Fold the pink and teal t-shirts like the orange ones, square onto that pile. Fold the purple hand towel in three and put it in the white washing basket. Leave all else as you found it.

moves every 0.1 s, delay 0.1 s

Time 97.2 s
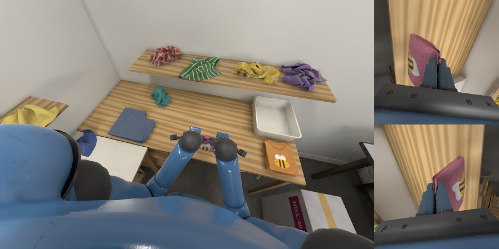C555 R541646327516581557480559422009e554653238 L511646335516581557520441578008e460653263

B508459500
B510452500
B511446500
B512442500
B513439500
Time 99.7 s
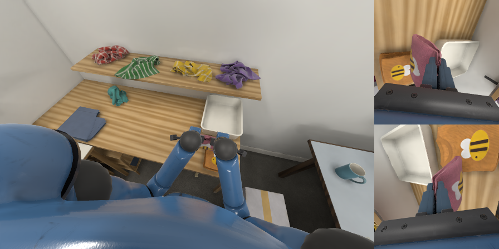C555 R540646327515581557480559422009e550653238 L510647335515581557520441578008e456653263

hold
hold
hold
hold
R500500500 L500500500
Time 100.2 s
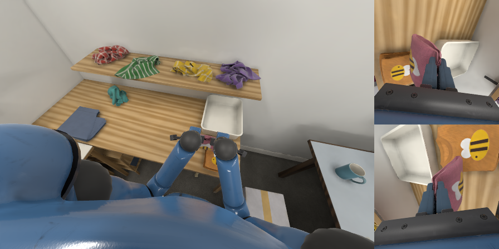C555 R540646327515581557480559422009e551653238 L511647335515581557520441578008e456653263

Re502495495 Le496495497
Re503490491 Le493490494
Re504487489 L500501499e491487492
R500501499e504486488 L500501499e490486492
Re505483487 Le490483491
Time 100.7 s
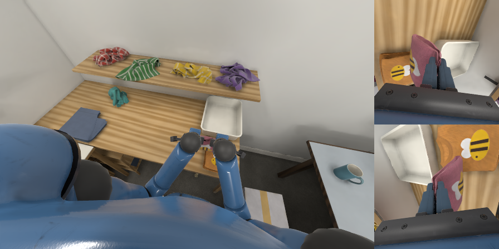C555 R540651327515581557480559422009e552652234 L511652335515581557520441578008e453652260

Re505481487 Le490481491
Re505481487 Le490481492
Re504481489 Le491482492
Re504482490 Le492483493
R500499500e503485492 L500499500e494485495
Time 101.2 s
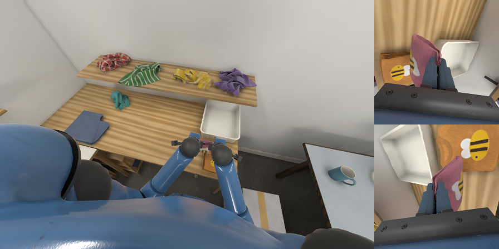C555 R540661327515581557480559422009e554653228 L511661335515581557520441578008e449653256

Re502488494 Le495488496
R500499500
Re501495498 Le498495499
hold
hold
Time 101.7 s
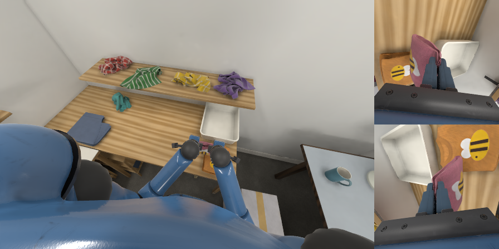C555 R540666327515581557480559422009e555653226 L511667335515581557520441578008e447653255

hold
hold
hold
hold
R510499493498500500500 L510499492498500500500
R520499486497500501500 L520499485497500501500
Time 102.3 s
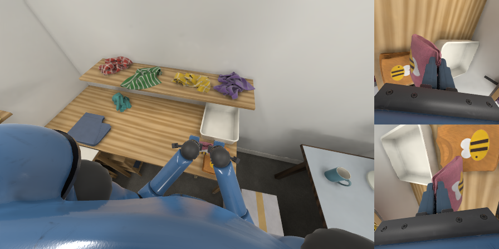C555 R540667327515581557480559422009e555653225 L511667334515581557520441579008e447653254

R524500483496499501500 L523499483496499501500
R522500483496499501500 L522500483496499501500
R520500484496500501500 L520500483496500501500
R518500485496500501500 L518500484496500501500
R516500486496500501500 L516500485496500501500
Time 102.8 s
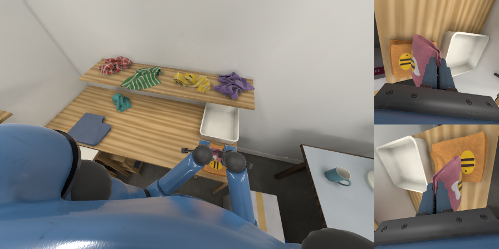C555 R552667318513585551479552417009e555652218 L523667325513585551521447583008e453653259

R514499486496499501500 L514500486496499501500
R513500486496499500500 L512500486496499501500
R511500487496500500500 L511499486496500501500
R509500487496500501500 L509500486496500501500
R506500487496500501500 L506500487496500501500
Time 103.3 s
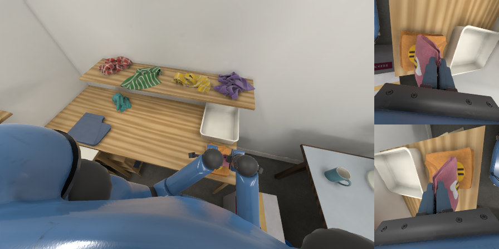C555 R560667310510589544479545413009e553651213 L530667316510589544521454587008e460652262

R503500488496500501500 L503500488496500501500
R501501489496499501500 L501500489495499501500
R500502488495500501500 L499502489495500501500
R498504487494500501500 L498504487494500501500
R497507487494500501500 L497506487494500501500
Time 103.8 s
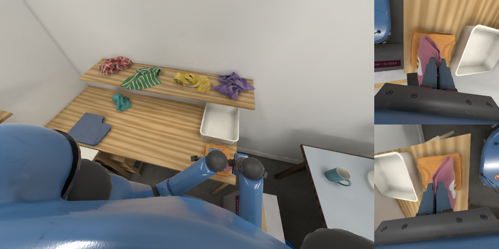C555 R560668303509592537479538410009e553651211 L531668311509592537522462590008e461652262

R497509488494500501500 L497508488494500501500
R497510490494500502500 L497510490494500501500
R498509493494500502500 L498510493494500502500
R500509499495500501500 L500509499496500501500
R502508504 L501508504498500500500
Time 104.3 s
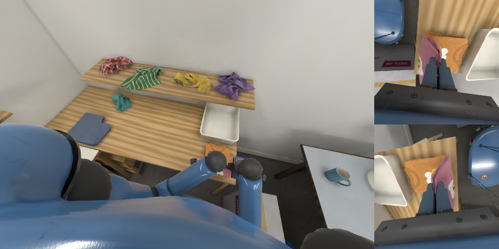C555 R559673299506596526478527406009e553651211 L530673306506596527522472594008e461652262

R502508508499500500500 L502508508498500500500
R502507510499500500500 L502507510
R503506511499500500500 L503507511499500500500
R503506511499500500500 L503506511
R503506512499500500500 L503505512499500501500
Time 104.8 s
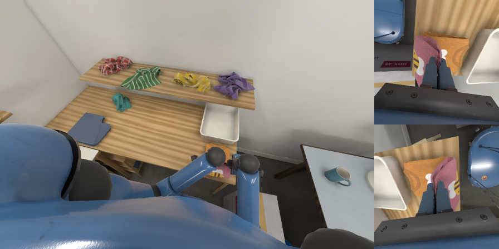C555 R561677304506597524478525406009e553652216 L531677311506597525522475594008e462652263

R503505511 L503505512
R502503507499500501500 L502503507
hold
R500499499500500500500
R499499499
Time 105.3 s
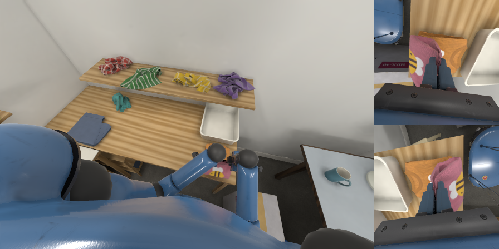C555 R562679307505597523478524405009e553653220 L532679314505597524522475594008e464652264

hold
R500500500
hold
hold
hold
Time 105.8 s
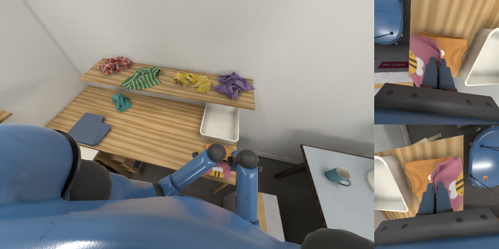C555 R561679307505597523478524405009e553653220 L532679314505597524522475594008e464652265

hold
hold
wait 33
R501501507499500500500 L501502507498500500500
R503503515497500500500 L503503514497500500500
R504504518497500501500 L504504517496500501500
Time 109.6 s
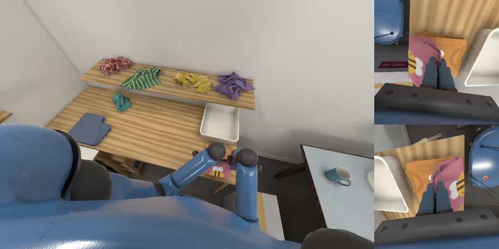C555 R562679309505597522478523405009e553653222 L532679316505597523522477595008e464651266

R504505517497500501500 L503506517496500501500
R503506515497500500500 L503506515497500500500
R503506514497500500500 L503506514497500500500
R502506512497500501500 L503506513497500501500
R502507512498500501500 L503507512498500501500
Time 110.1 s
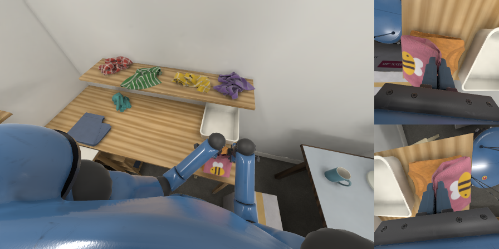C555 R564683318504599516478516404009e554653235 L535683325504599515523484596008e471649272

R503508512498500501500 L502509511498500500500
R503509511497500500500 L502510511497500500500
R503510511497500500500 L503510511497500501500
R503511511498500501500 L502510511498500501500
R503511510498500501500 L502511510498500500500
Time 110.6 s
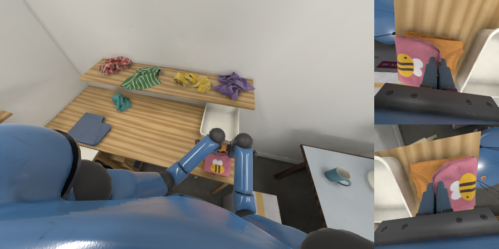C555 R565689325503599511477511403009e555652242 L536689332502599511523489597008e474647276

R502511509497500500500 L503512509497500500500
R502511510497500500500 L502512510497500501500
R502512510498500501500 L502511510498500501500
R502512511497500501500 L502512510497500501500
R502512510497500501500 L503512511497500500500
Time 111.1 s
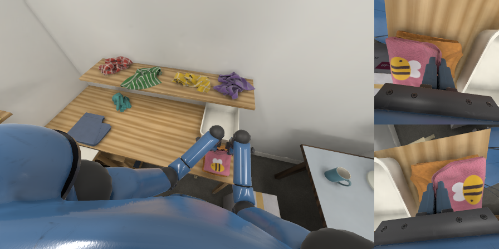C555 R567695331501600506477506403009e556651249 L537695337501600505523495597008e477645281

R502512510497500501500 L502512510497500500500
R502513510497500501500 L502513510497500501500
R502513511497500500500 L502513510497499501500
R502514509497500500500 L503513510497499500500
R502513509497500501500 L502513509496500501500
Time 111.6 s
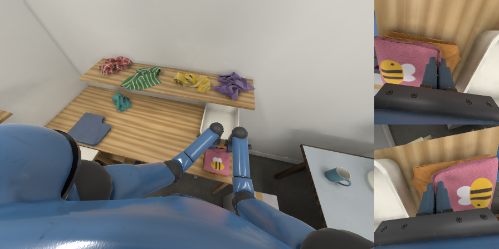C555 R568702336500600500477500403009e557649256 L538702342500600500522500597008e480642287

R502512509496500501500 L502513508496501501500
R502512508496500501500 L502512508496500501500
R502512507495500501500 L501512507495500501500
R502512506495500501500 L502512506495500501500
R502511506495500501500 L502511505495500501500
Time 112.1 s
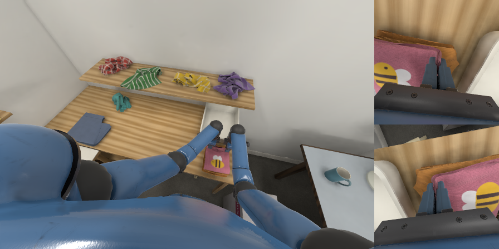C555 R569709340498600492478492403009e559646265 L540710347498600491523509597008e486636295

R501507503 L501506504
hold
hold
hold
hold
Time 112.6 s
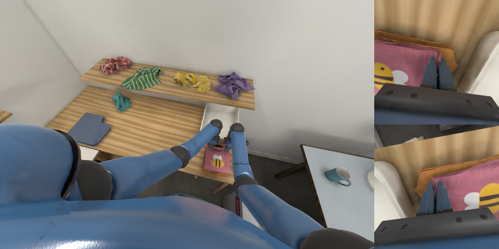C555 R570711342497599488478488403009e560644270 L540712348497599488523512597008e489632300

R500501500
hold
hold
hold
hold
hold
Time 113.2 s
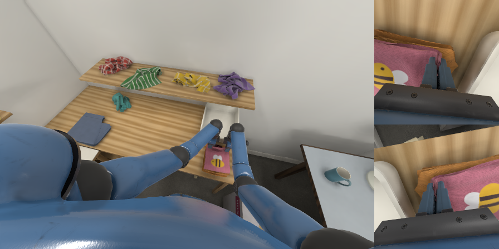C555 R569711341497599488478488403009e559644270 L540712348497599488523512597008e489632299

hold
R500501501501501500519 L499500501501500500520
R501501503502501500500 L499500503502500500500
R501500503503500499500 L500500503503499500500
R501500503503500499500 L501500503503499499500
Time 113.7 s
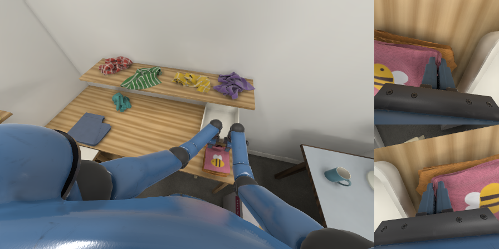C555 R570711342498600491477490403009e559644269 L540712349498600491522510597017e488633298

R501500503503500499500 L501499504503500499500
R501499504504500499500 L501499505504500499500
R502497507505500499500 L502497507505500499500
R502495509506500499500 L502495509506500499500
R502492507505500499500 L502492507505500499500
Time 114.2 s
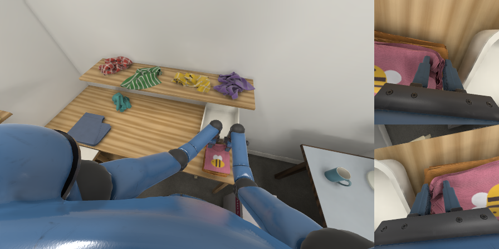C555 R570710346499600499477499403028e559645268 L541710352500600499522501598028e487635297

R501490503504500499500 L501490502504500499500
R500488501503500499500 L500488500503500499500
R499486499503500499500 L499486500503500500500
R500485499503500499500 L500485501503500500500
R500485500503500499500 L500485499503500499500
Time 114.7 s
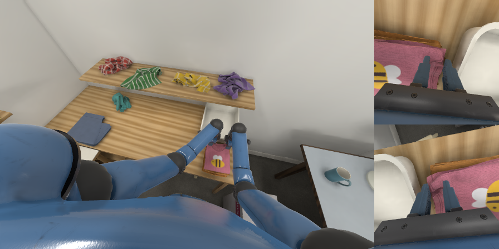C555 R571704346501600505477505403028e559646265 L541704353501600505522495597028e485637294

R500486499504500499500 L499486498504500499500
R501487497505500499500 L496487498505500499500
R502486494506500499500 L493487496506500499500
R502486492506500499503 L491486494506500499500
R502487490506500499500 L490487494506500499500
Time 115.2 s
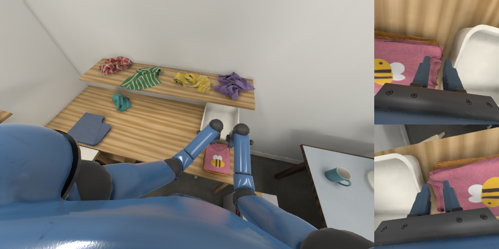C555 R571696344503599515477515404028e558649257 L538696351503599515522485596028e479642287

R503488490505500498500 L489488494506500499500
R502493494503500499500 L493493496
L498498499
hold
hold
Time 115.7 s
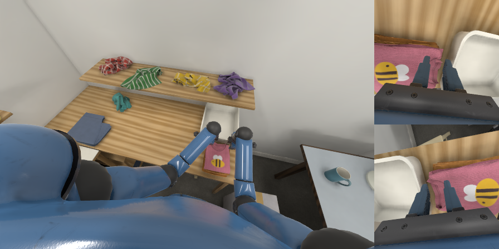C555 R572693342505598520477521405031e557650252 L535693350504598520522479595028e476645283

hold
hold
hold
hold
hold
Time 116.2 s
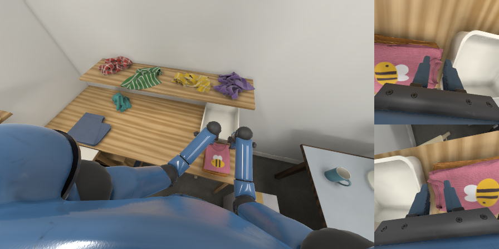C555 R572693342504598520477521405031e557650252 L535693350504598520522479595028e476645283

B501504500
B502512500
B503522500
L497500501500500499500 B504531500
B506539500
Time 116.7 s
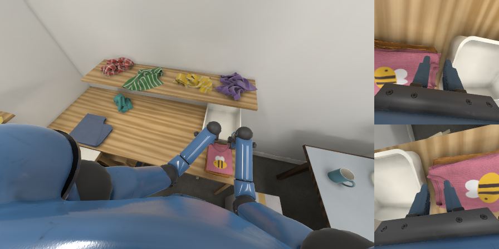C555 R571693342504598520477521405031e555650253 L535693350504598520522479595028e474645283

B507546499
B507552499
L499500500 B508557500
B509561500
B509564499
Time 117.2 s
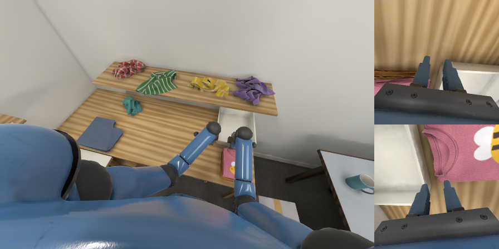C555 R572693342504598520477520405031e560650251 L535693350504598520522479595028e478645282

B509566499
B510567500
B510567500
B510565500
B509562499
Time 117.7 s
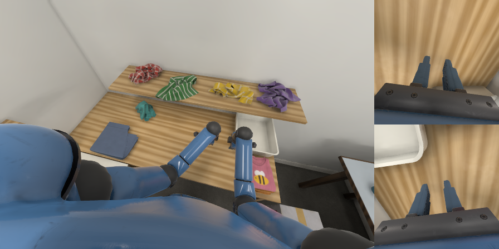C555 R572693341505598520477520405031e561650251 L536693350505598520522479595028e480645281

B508558499
B507554500
B507548500
B506541500
B505533500
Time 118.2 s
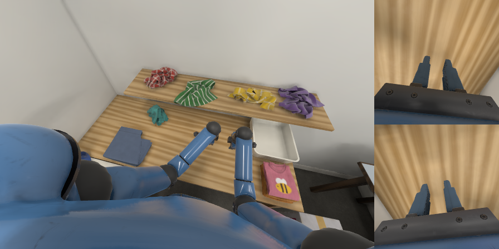C555 R573693341505598520477520405031e560650251 L536693350505598520522479595028e479645282

B504525500
B503517500
B501508500
hold
hold
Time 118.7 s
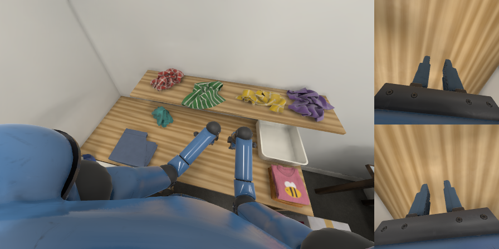C555 R573693341505598520477520405031e558650252 L536693350505598520522479595028e477645282

hold
hold
hold
B500500500
hold
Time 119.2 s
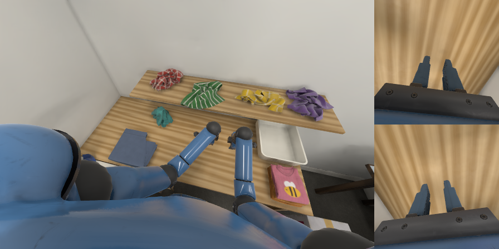C555 R572693341505598520477520405031e558650252 L536693350505598520522479595028e476645282

R501499499e500504501 L501499499e500504500
Re500509502 Le501509501
R500499500e500512503 L500499500e502512502
Re501514504 Le502514502
Re501516505 Le503516503
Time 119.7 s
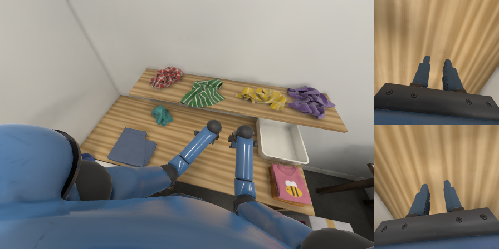C555 R572688342504598520477521405031e557649253 L535688350505598520522479595028e476644283

R500499500e501518506 L500499500e503517503
Re501518506 Le504517503
Re501517506 Le504517504
Re501516506 Le503515503
R500500500e501514506 Le503513503
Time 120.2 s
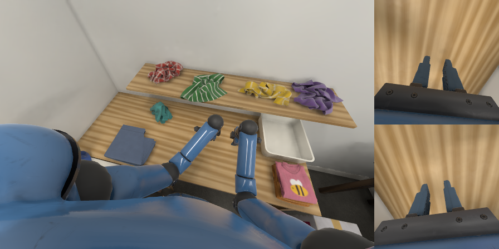C555 R572678342504598520477521405031e558648256 L535678350505598520522479595028e478643285

Re501511505 Le503511503
R499500500e500508504 L500500500e502508502
Re500505502 L500501500e501504501
hold
hold
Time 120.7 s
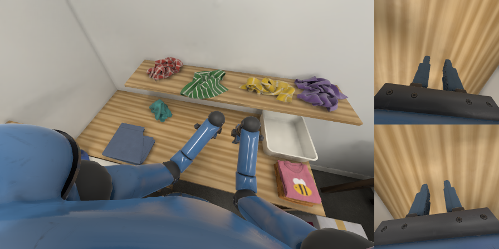C555 R572672342504598520477521405031e558648258 L535673350505598520522479595028e479643286

L485499503500493499507
L471499507500485497513
L466499509500483496500
L466499509500483497519
L467498509500483497500
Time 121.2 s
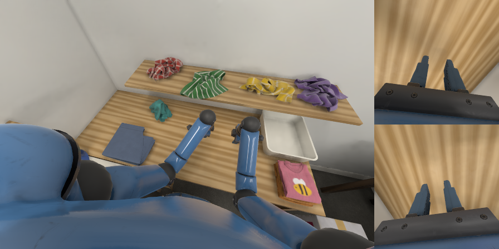C555 R572672342504598520477520405031e558649258 L524672353505598521501479598041e474645285

L468498509500483497506
L469499508500483497500
L470500508500483497506
R500500500 L470499509500483497500
L470499509500483497505
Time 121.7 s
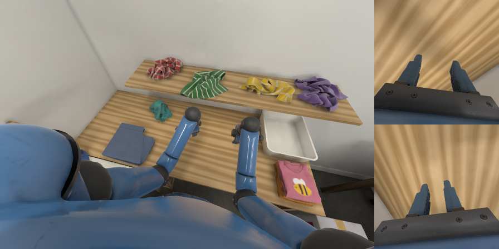C555 R572673342504598520477520405031e558649258 L505671359504597523464480591059e465648283

L471499509500484497500
L472499509501484497506
L473500508501483497500
L474500508500483497503
L474500509500483497500
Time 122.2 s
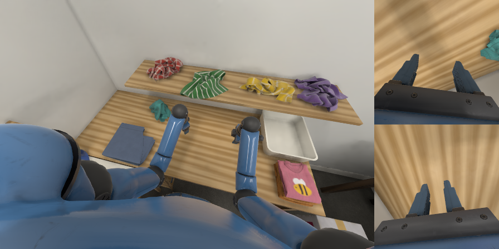C555 R572673342504598520477520405031e558649258 L489671364502597524436483575073e460649283

L474500510500483497504
L475500510501484497500
L476499510501484497503
L477500510501483496500
L477500512501483496504
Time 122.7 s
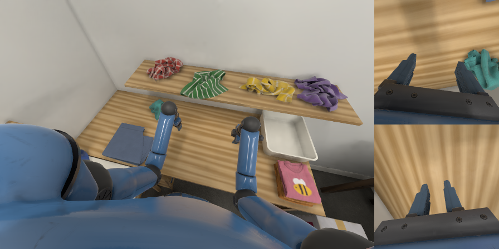C555 R572673342504598520477520405031e558649258 L477671369501597525416487553080e457649284

L477501512501484497500
L478501512501484497503
L479500512501483496500
L479500513500483496504
L480501513500484497500
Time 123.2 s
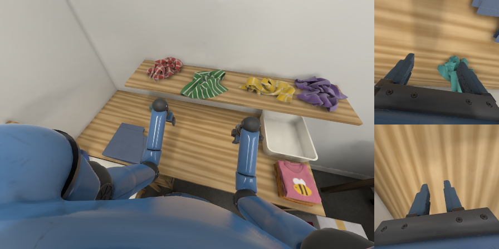C555 R572673342504598520477520405031e558649258 L463672376500596526402494521091e453647288

L481501513501484497503
L481501514501484496500
L483501513501485497500
L490500507501490498500
hold
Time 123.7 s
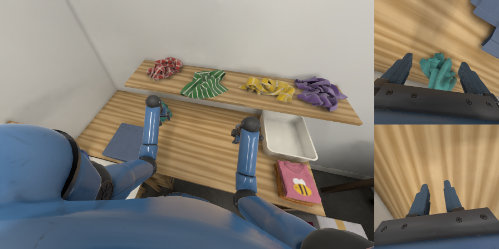C555 R572673342504598520477520405031e558648258 L455673383498596527400500495094e451646292

L500499500500500500500
hold
L499501501500500500495
L492509508500501500500
L486516516
L483519519501502500500
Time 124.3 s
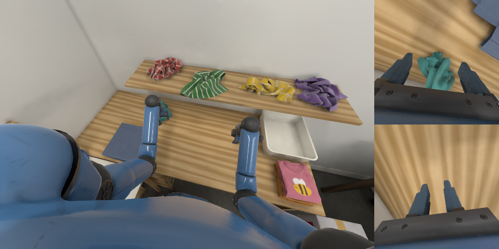C555 R572673342504598520477521405031e558649258 L453674385498596527400500494094e451645294

L483519518501502500495
L485518517501501501500
L487518516501501501495
L488517514501502500500
L490517513501502500495
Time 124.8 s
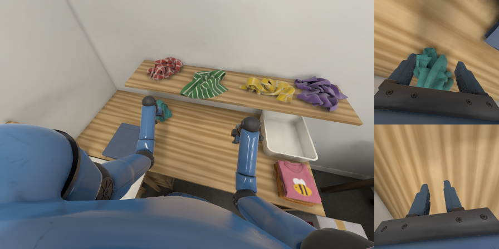C555 R572673342504598520477521405031e558649258 L444686395499596528400500497079e447642300

L492517512
L493517510500501500495
L495517510498501500500
L496516509496500500495
L497516508495500500500
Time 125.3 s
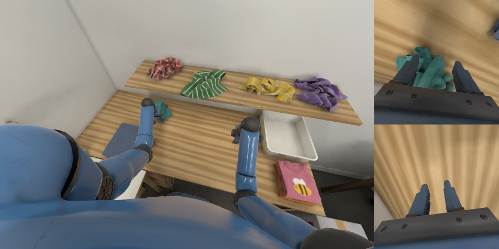C555 R572673342504598520477521405031e558649258 L440695401500596527400500499069e446639305

L497516507495500500495
L498516506495500500500
L499514505495500500495
L500508503
L500502500499500500495
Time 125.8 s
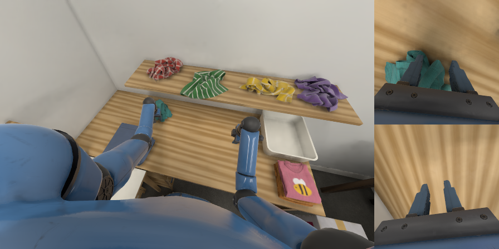C555 R572673342505598520477520405031e558648258 L439704405500598518400500499054e445631316

L500499499500500500500
L500499500501500500495
hold
L500500500500500500495
hold
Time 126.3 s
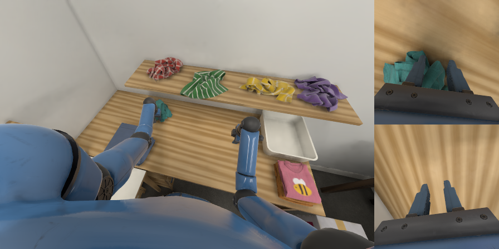C555 R572673342504598520477520405031e558649258 L439704405500598518400500499044e445630317

L497500503
L494501505
L495502503
L498502501
L500502500
